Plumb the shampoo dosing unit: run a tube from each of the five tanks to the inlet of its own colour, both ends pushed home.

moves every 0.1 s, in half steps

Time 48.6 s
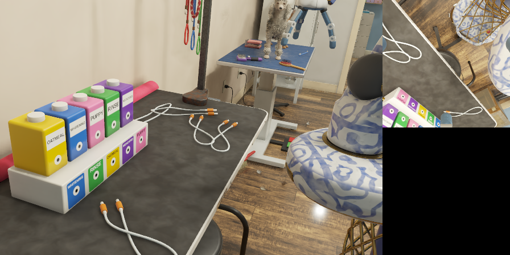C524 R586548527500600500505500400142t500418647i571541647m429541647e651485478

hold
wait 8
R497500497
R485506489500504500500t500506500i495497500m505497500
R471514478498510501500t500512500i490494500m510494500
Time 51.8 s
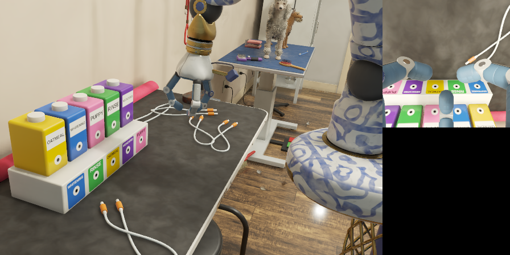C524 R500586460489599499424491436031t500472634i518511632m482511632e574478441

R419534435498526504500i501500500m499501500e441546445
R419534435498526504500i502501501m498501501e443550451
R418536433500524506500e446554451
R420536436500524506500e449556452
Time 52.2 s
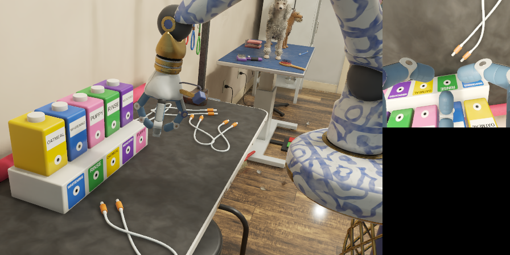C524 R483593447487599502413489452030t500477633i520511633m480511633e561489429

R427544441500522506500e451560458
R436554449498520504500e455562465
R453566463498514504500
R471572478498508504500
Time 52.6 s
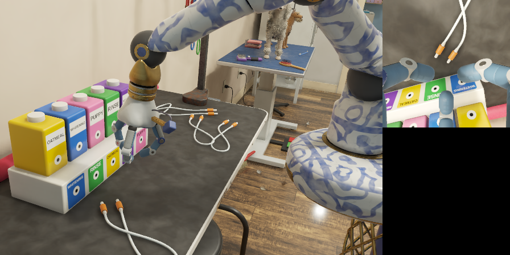C524 R471606437485599503408487463030t500477633i520511633m480511633e551503421

R487574490
R496578495
R499580498
R500578500
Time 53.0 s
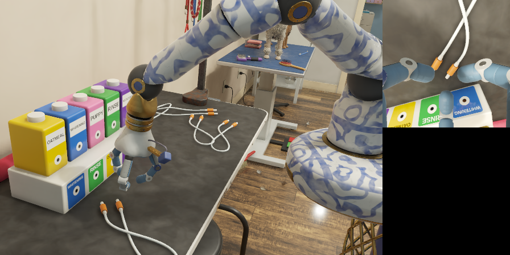C524 R470623436484599503408486464030t500477633i520511633m480511633e544512420

R500574500
R500568500e478542495
R500550500
R500530500
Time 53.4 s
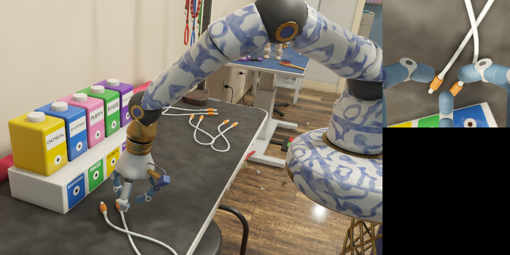C524 R470636436484599503408486464030t500477633i520511633m480511633e540520420

R500514500
hold
hold
hold
R488510507
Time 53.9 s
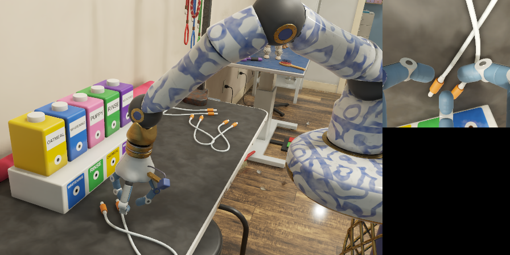C524 R470637436484599503408486464030t500477633i520511633m480511633e539521420

R475522513
R473530515
R479530512
R488526507
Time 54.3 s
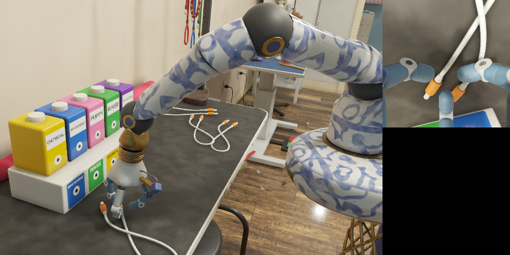C524 R465642439484599503408486464030t500477633i520511633m480511633e535528423

R494526505
R497522503
R497520503
R498510501
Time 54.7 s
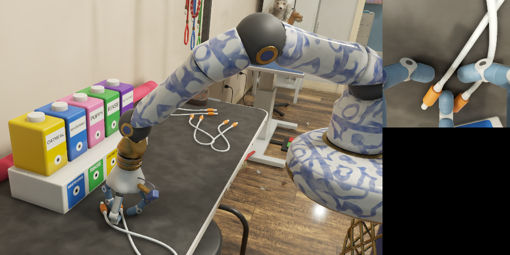C524 R464647440484599503408486463030t500477633i520511633m480511633e533532424

hold
hold
R495506504t500504501i496498500m504497500
R494506505
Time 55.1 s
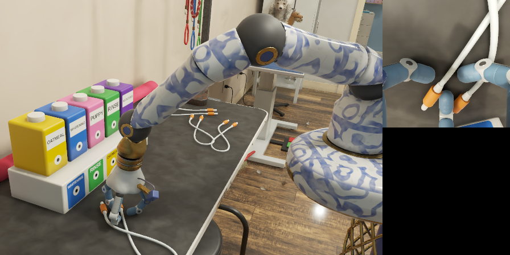C524 R464647440484599503408486464028t500478631i519511633m481511633e533532424

R494508505i496498500m504497500
Rt500502502i496497500m505498500
Rt500502502i496497500m505498500
Ri496497500m505497500
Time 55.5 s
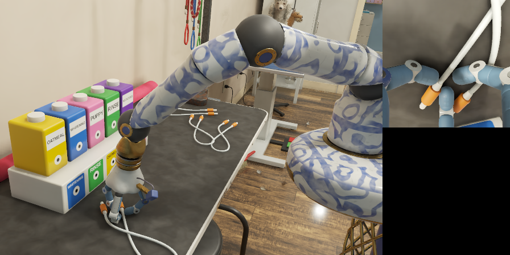C524 R464648441484599503408487464017t500482631i514508633m487508633e533532424

R496508501t500502502i495498500m504497500
Rt500503502i495498500m500499500
R497508500t500498501i495498499
Ri495497499
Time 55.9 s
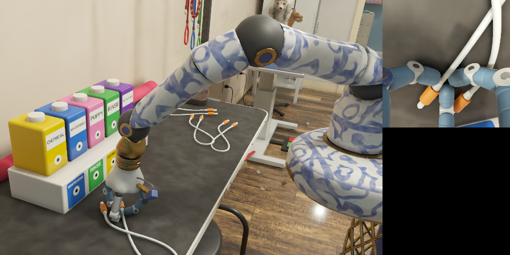C524 R464648441484599503408487464011t500484631i509506633m488507633e533532425

hold
Rt500498502i496497500
R498498501i496497500
R500486500i496497500
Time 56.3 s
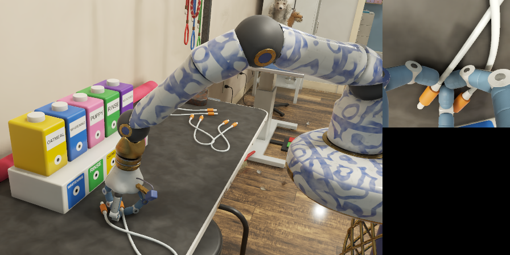C524 R463648440484599503408486463009t500482631i505503633m488507633e533532425

R501472502i495497500
R501460502t500506498i494496495m507496495
R498458501t500515492i484491483m519490485
R500464500t500522484i476486469m526485473
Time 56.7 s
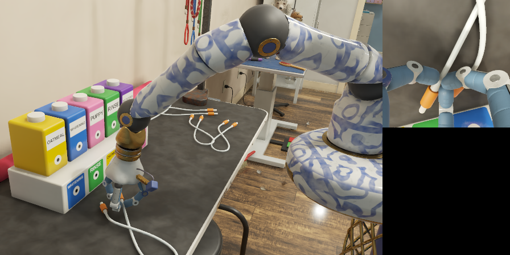C524 R463641441484599503408486463003t500483632i502501632m491505631e534527424

R500478500t500519487i478487474m522488479
Rt500517489i480488478m520489482
Ri479487478m520488481
Rt500518488i478487476m521488479
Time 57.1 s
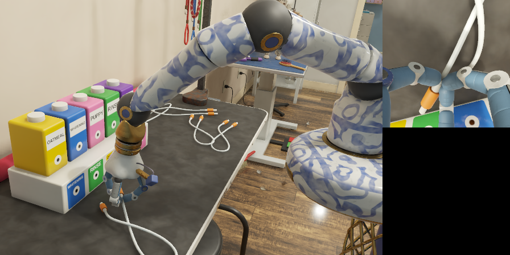C524 R463638441484599503408486464002t500485632i502502632m493505632e535525424

Ri477486475m521487478
R500496500t500519486i477486473m522487477
R500480500i476485472
R500460503500498500500t500520486m523486476
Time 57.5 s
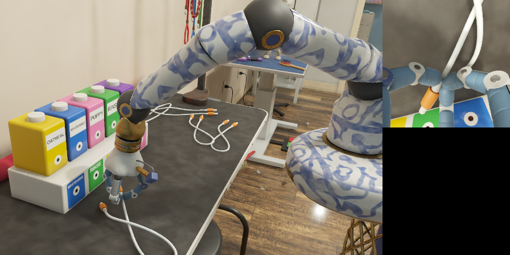C524 R463635441484599503408486463002t500485632i502502632m493505632e536524424

R496440517502486499500t500520485i475485471m523486475e512468508
R490428535502474496500i475485470m524486474e507466523
R484432555503460495500t500521484i474484469m525485473
R477446569505452493500t500522483i473484467m526485471
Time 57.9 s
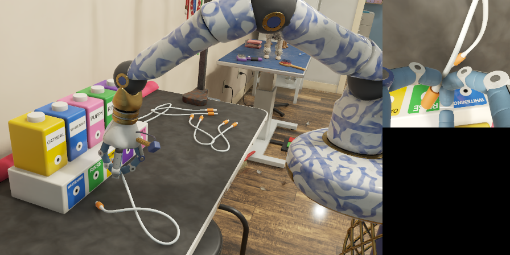C524 R461621449486599502418490443002t500485632i502502633m493505632e537517429

R471456571508448494500t500523482i472483465m526484469
R465464564509446495500
R454478551507446496500m527484469
R447494539507450496500
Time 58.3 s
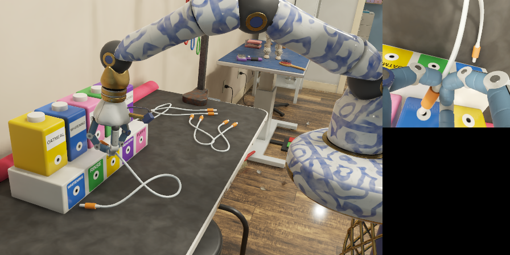C524 R452615462490599503446497416001t500486632i502502633m493505632e532520441

R455520525506464498500
R471538512503478500500t500523481i472483464m527484468
R485540504501490502500
R496530501
